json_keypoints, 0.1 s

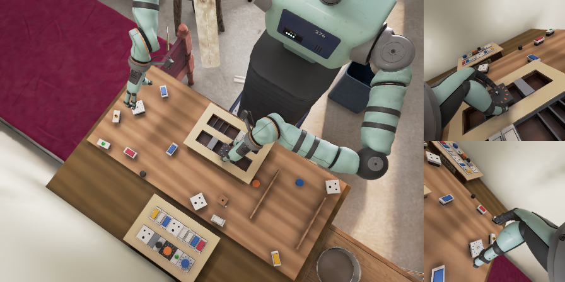R 508 -351 173, 0 0 -100, 100 0 0, 81, tips 13 -10 103, 18 89 104, 3 90 105. L 496 -22 88, 1 -41 -91, -100 -1 -1, 26, tips 12 -12 104, 12 -64 106, 5 -38 53. Base. Camera 708 57 1107, -20 -13 -97, -55 83 0
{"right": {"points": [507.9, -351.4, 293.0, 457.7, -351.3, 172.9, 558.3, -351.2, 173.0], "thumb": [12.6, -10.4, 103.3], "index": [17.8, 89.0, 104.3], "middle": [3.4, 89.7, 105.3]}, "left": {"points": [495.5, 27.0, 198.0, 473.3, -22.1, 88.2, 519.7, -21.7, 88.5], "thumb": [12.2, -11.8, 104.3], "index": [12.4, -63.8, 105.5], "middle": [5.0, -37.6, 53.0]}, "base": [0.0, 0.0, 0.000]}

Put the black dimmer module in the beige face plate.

{"right": {"points": [507.7, -351.2, 293.1, 457.5, -351.1, 173.0, 558.1, -351.1, 173.1], "thumb": [12.6, -10.3, 103.3]}, "left": {"points": [495.3, 26.6, 196.2, 480.8, -22.5, 86.5, 511.8, -22.2, 86.7], "thumb": [12.7, -24.6, 102.5], "index": [13.8, -50.2, 102.8], "middle": [5.0, -37.1, 53.6]}, "base": [0.0, 0.1, 0.000]}
